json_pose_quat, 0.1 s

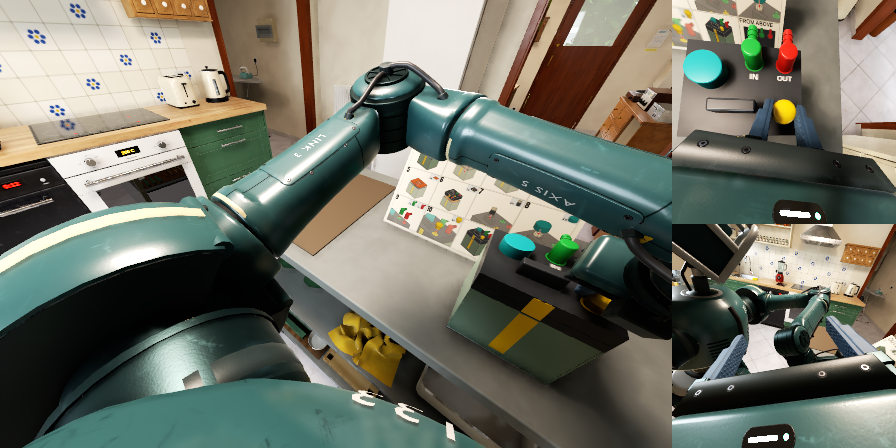R 332 -126 423, -36 93 -7, 86 36 36, 110. L 458 -48 199, 62 -1 -78, -1 -100 0, 30. Base. Head 48 39. Camera 87 64 455, 52 58 -63, 74 -67 0
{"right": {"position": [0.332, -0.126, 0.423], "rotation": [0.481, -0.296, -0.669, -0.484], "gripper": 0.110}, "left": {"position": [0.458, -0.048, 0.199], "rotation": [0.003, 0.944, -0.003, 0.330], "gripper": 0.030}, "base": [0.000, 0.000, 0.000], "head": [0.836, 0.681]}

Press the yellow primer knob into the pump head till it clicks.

{"left": {"gripper": 0.041}}
